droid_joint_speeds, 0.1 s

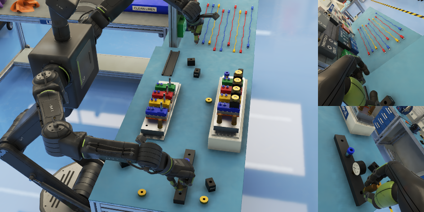R joints 99 64 -98 61 120 -64 -48, 563 -451 66, 1 0 -100, 77 63 1, 9, tips 15 35 124, 24 59 125, 7 61 125, -10 40 61, -21 39 55. L joints 130 42 -134 90 87 -99 122, 508 387 131, 0 3 -100, -3 -100 -3, 24, tips 17 -20 106, 16 -74 107, 7 -44 74, -10 -40 66, -21 -39 60. Torso joints 333. Base. Camera 722 -1368 1122, -18 77 -62, 98 21 -3

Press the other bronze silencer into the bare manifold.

[0.46, -0.07, -0.27, -0.02, 0.26, -0.39, -0.24, 1.00, 0.000, 0.000, 0.000, 0.000, 0.000, 0.000, 0.000, 0.000, 0.000, 0.000, 0.000, 0.000, 0.000, 0.000, 0.000, -0.01, 0.00, 0.00, 0.00, -0.01, 0.01, 0.01, 0.75, 0.000, 0.000, 0.000, 0.000, 0.000, 0.000, 0.000, 0.000, 0.000, 0.000, 0.000, 0.000, 0.000, 0.000, 0.000, 0.008, 0.000, 0.000, 0.00]
